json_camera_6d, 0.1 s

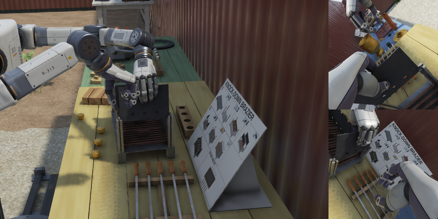R -125 -16 1155, 1 92 39, 85 -22 49, 24, tips 15 27 124, 24 66 125, 6 66 125, -10 40 66, -21 39 60. L -75 -36 1348, 10 97 21, -1 -21 98, 0, tips 14 -39 124, 17 -52 125, 4 -51 124, -13 -48 122, -28 -50 109. Base. Camera 732, -2 -92 -39
{"right": {"position": [-0.125, -0.016, 1.155], "rotation": [-0.534, -0.326, 0.780, 0.845, -0.222, 0.486], "gripper": 0.024, "thumb": [0.015, 0.027, 0.124], "index": [0.024, 0.066, 0.125], "middle": [0.006, 0.066, 0.125], "ring": [-0.010, 0.040, 0.066], "little": [-0.021, 0.039, 0.060]}, "left": {"position": [-0.075, -0.036, 1.348], "rotation": [-0.995, 0.096, 0.013, -0.007, -0.205, 0.979], "gripper": 0.000, "thumb": [0.014, -0.039, 0.124], "index": [0.017, -0.052, 0.125], "middle": [0.004, -0.051, 0.124], "ring": [-0.013, -0.048, 0.122], "little": [-0.028, -0.050, 0.109]}, "base": [0.000, 0.000, 0.000]}

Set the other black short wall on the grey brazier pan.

{"right": {"position": [-0.125, -0.015, 1.155], "rotation": [-0.534, -0.326, 0.780, 0.845, -0.222, 0.486], "gripper": 0.024, "thumb": [0.015, 0.027, 0.124], "index": [0.024, 0.067, 0.125], "middle": [0.006, 0.066, 0.125], "ring": [-0.010, 0.040, 0.066], "little": [-0.021, 0.039, 0.060]}, "left": {"position": [-0.074, -0.023, 1.349], "rotation": [-0.996, 0.088, 0.015, -0.010, -0.270, 0.963], "gripper": 0.000, "thumb": [0.014, -0.059, 0.115], "index": [0.020, -0.036, 0.118], "middle": [0.004, -0.049, 0.122], "ring": [-0.013, -0.047, 0.121], "little": [-0.028, -0.050, 0.109]}, "base": [0.000, 0.000, 0.000]}
